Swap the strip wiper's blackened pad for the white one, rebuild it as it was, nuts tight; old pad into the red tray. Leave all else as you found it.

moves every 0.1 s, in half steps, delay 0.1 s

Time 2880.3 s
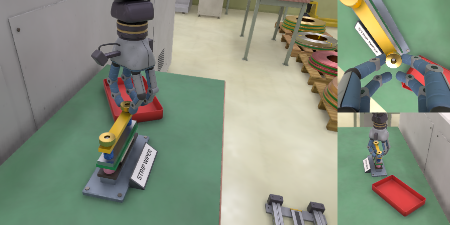C533 R485576379500600500413500550024t519480647i518520646m482510643r482490643e538457325

R485498506502380500500i501489496
R482500502502380500500t499509497i501488496r500501500
R482498500502382500500i501487496m500499500r500502499
R481498496500382500500t499510497i501487496m500498500
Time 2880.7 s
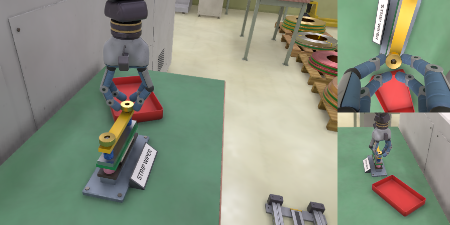C533 R482576380500600500405500470024t519480646i518521647m482510643r482490644e537458326

R483500490500380500500t499509497i501488496m500499500
R485500490502380502500t499510497i501488496m500499500
R488500485502382502500t499508498i502491497m500502501r500498501
R492498483502382502500t499508497i502490496r500498500
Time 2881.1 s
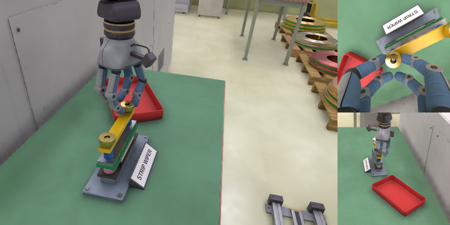C533 R479576378500600500458500409024t519480647i518520646m482509643r482490643e535458325

R496500480500380500500i502490496
R500500480500380500500t499506498i502494498m500505501r500495501
R500500484500394500500t499508498i502493498m500502500r500498501
R505500487502416500500t499507498i502494499m500503501r500498501
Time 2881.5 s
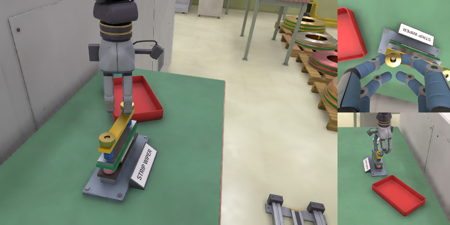C533 R479576374500600500536500407026t519479647i518520646m482513644r482487644e536457323

R503500492500444500500t499509497i502491498m500499500r500502500
R502500496500474500500i502490497m500498499
Rt500509497i502491497m500498499
Ri502490497m500498499r500501499
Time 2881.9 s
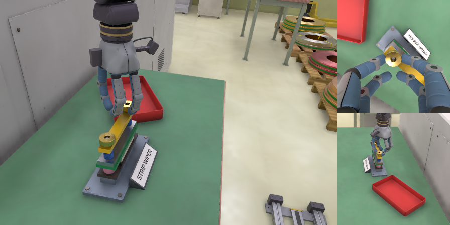C533 R479576373500600500558500418024t518480647i518520646m482512644r482488644e536457322

Rt500510497i502489496m500498499r500502499
R500500500500502500500t500505499i501494499m500499500r500501500
R500500500500508500500t499500500i500500501m500501500r500499501
R500500502500520500500t500499500i500501500
R498500504500536500500m500502500r500498500
